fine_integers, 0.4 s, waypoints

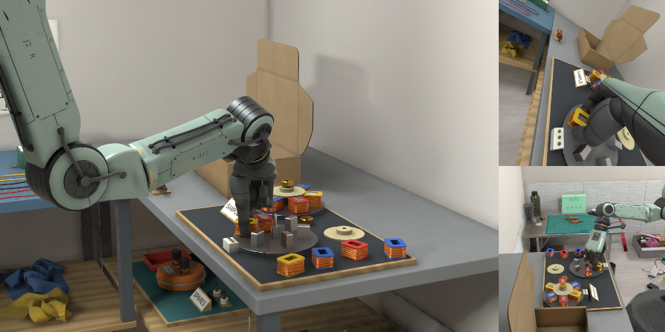R 604 57 50, 0 0 -100, 77 64 0, 15, tips 20 33 148, 20 80 150, 8 54 76, -13 51 67. Camera -393 -1033 550, 66 71 -25, 73 -68 0
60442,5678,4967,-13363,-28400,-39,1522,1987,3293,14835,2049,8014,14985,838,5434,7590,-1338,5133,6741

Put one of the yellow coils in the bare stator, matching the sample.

60444,5680,4143,-13365,-28410,-40,156,1990,3190,14837,2138,8015,14990,841,5361,7654,-1335,5096,6761
